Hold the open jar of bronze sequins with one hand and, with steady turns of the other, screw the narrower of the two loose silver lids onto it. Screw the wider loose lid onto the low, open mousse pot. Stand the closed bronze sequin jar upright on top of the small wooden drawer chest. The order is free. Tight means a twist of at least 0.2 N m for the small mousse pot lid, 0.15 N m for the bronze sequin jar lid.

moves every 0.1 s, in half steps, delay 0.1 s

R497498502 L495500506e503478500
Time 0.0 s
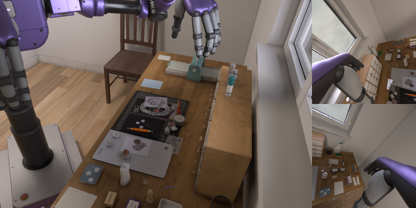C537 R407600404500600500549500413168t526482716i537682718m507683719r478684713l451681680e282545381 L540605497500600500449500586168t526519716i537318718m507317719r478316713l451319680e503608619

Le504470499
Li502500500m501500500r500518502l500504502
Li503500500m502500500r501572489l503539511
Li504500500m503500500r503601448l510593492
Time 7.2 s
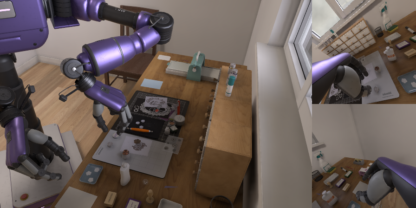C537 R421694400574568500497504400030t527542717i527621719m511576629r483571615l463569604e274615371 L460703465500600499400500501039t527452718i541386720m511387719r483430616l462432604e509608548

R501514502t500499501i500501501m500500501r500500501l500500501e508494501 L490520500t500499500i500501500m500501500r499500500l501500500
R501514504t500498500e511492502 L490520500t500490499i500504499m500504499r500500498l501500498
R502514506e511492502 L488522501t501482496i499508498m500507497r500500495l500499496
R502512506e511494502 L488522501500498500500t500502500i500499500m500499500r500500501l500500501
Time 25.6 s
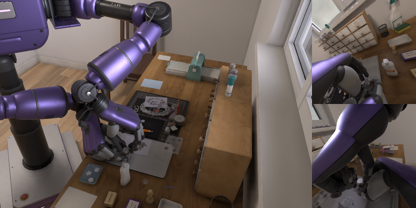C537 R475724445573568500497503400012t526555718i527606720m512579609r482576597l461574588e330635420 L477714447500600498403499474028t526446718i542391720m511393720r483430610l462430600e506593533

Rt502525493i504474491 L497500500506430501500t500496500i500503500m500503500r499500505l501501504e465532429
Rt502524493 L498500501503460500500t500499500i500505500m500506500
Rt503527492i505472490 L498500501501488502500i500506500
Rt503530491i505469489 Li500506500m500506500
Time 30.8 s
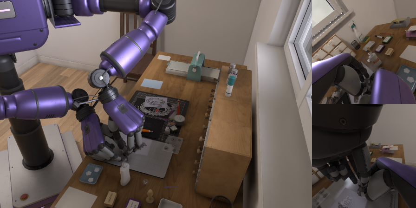C537 R475724446573568500496503400011t526555718i529606721m512579609r482576597l461574588e330635421 L477714447500600501416500555018t528441718i542395720m511399719r483428600l461428591e512587557

Lt499504500i500498500m500497500
Lt498505500i500498500m500497500
Lt498505500
hold
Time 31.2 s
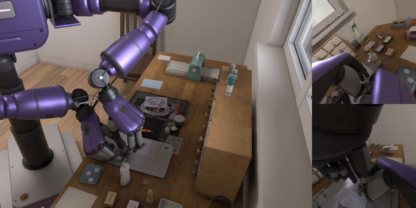C537 R475724446573568500497503400011t526555718i529606721m512579609r482576597l461574588e330635421 L477714446500600500416500554023t527443717i542392720m511395719r483428601l462428591e512587557

Lt498505501
L500500503500494500500t498506501l500499500
L500498503500470500500t497506501
L497498502500442500500e479516405
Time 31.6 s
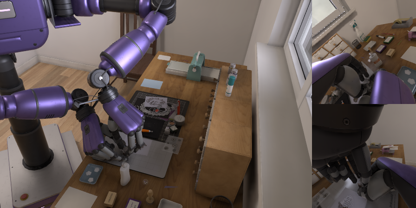C537 R475724446573568500497503400011t526555718i529606721m512579609r482576597l461574588e330635420 L477714447500600500411500546026t526446717i542392720m511395719r483428601l461427591e511588554

L496500501502420499500m500501500e467522374
Rt503528492i503471490 L496500498503406498500l500501500e458532363
Rt502522494i502477492m500500499r500501499 L496500498504400499500t501496500i500500499m500498500r501501507l500501503e452540370
Rt501516496i501483495l500500499 L496498498506404498500t502495500i499500499l501503508
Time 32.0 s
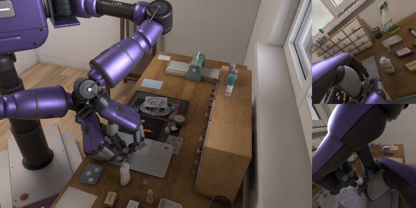C537 R475724445573568500497504400012t526555718i528606721m512579609r482576597l461574588e330635421 L477714447499600498401499488029t525449718i542392720m511396719r483428601l461428591e508592538

L494500499507418500500r500501505l500501506e461536413
Rt502519495i503480494m500500501l501500500 L496498498504438499500t501495500i500505500m500504500r499500509l501503509
Rt502522494i503477493l501500501 L498500501503468500500t500495500l502502507
Rt503525493i504475492r500499501 Lt500499500i500505500m500505500r499500506
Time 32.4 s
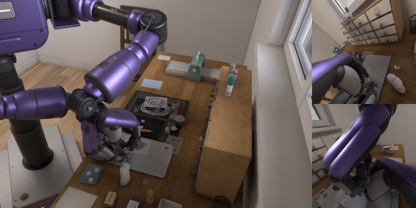C537 R475724445573568500497504400012t526554718i528606721m512579609r482576597l461574588e330635420 L476714446500600500424500435022t526443718i542395720m511396719r483430612l462431602e502599522

Rt503528492i504472490 Lt500501500i499500500m500505500
Rt503531491i505469489 L498500501m500505500
Rt503532490i505468488 L498502501m500505500
L498500501500506500500t501496499i500502499m500501499
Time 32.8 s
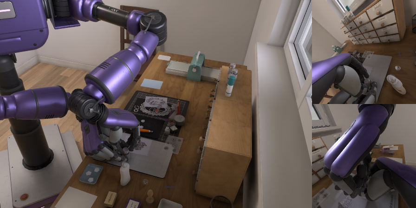C537 R475724446573568500497503400011t526555718i528606720m512579609r482575598l461574588e330635420 L477714446500600500424500435020t526444718i541396720m511401720r483430615l463432605e501599522

L498500501500530500500t501488497i500506498m500504497r500499497l500499497
Rt503529491i504470489 L498500501500558500500t502480494i499509497m500507496r500500495l501499495e508486514
Rt503532490i504468488 L500500503497582500500t502476493i498511497m500510496r500500495
Ri505468488 L498500504497594500500r500500495l501499496e528472564
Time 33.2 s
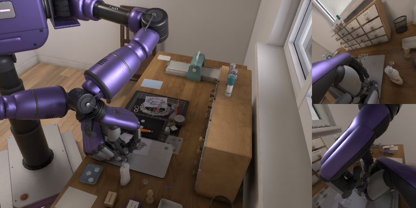C537 R475724445573568500497504400012t526555718i527606720m512579609r482575598l461574588e330635421 L477714446500600501404500471016t527441717i542397719m511401718r483430611l463431600e504595528

L498500504498598501500t501479494r500499495l501499496e531466579
L498500504498596501500i498512496r500499495l501499496
Rt503529491i505470490 L496500505497582502500r500499495l501499496e527488598
Rt503532490i505468488 L498498504494562502500t501485496i498508497m499507497r500500497l500500498
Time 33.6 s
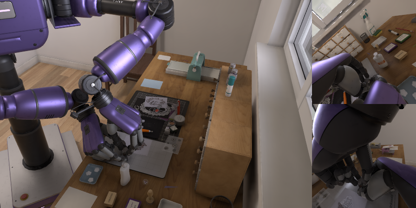C537 R475724445573568500497503400011t526555718i527606720m512579609r482575598l461574588e330635420 L477714446501600502409500542015t526441717i542397719m511401719r483429605l463429595e510588549

L498498504496534501500t500496499i499502499m500502499r500500501l500500501
Lt500501500i500499500m500499500r500500503l500501503
L498500501497498502500t498502500i500498500m500498500
Lt498504500i500497500m500497500
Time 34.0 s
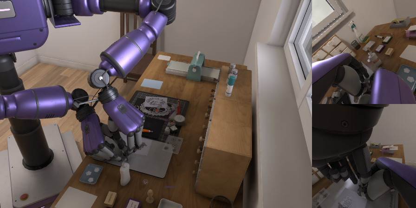C537 R475724446573568500496503400011t526555718i527606720m512579609r482575598l461574588e330635421 L477714446501600501417500555018t528442718i542395720m511400719r483429606l462430596e512588557

L498500504
Lm500498500
Lt498504500
hold
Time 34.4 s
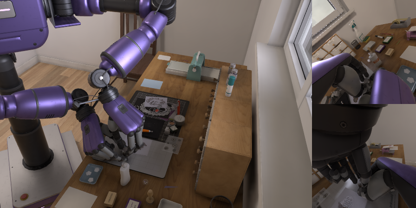C537 R475724446573568500497503400012t526555718i527606720m512579609r482575598l461574588e330635421 L477714447500600500416500554022t528442717i542392720m511397719r483429607l462430597e512588557

Lt498505500m501500499
L500498503500494500500
L500498503500470500500t497505501e488502438
L498498501500442500500t498502502m500496501r499501509l501502508
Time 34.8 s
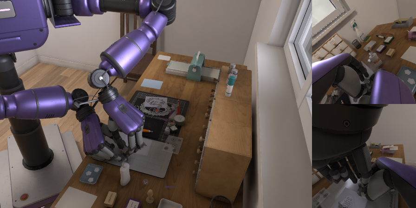C537 R475724446573568500497503400011t526555718i527606720m512579609r482575598l461574588e330635421 L477714447499600499411500546024t527445716i542392720m512396718r483429607l462430597e511588554

L497498500502420499500t500501500i499502499m499497500r499500508l501501507e465524370
L496500498503406498500t501493499i499504499m499500500r500499502l501500501
L496500498506400498500t501498500i499500500m500499500r500500502l500500501e454542371
L496500498507404500500i500498501
